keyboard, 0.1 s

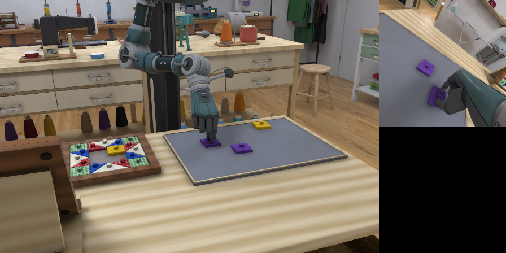R 52 425 998, 2 100 -1, 19 -1 -98, 8, tips 15 30 124, 15 63 125, 7 43 74, -10 40 66, -21 39 59. Base. Camera 458, -1 36 93, 100 2 0

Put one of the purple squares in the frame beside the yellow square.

> x3 thumb 0 4 1 index 0 -3 0
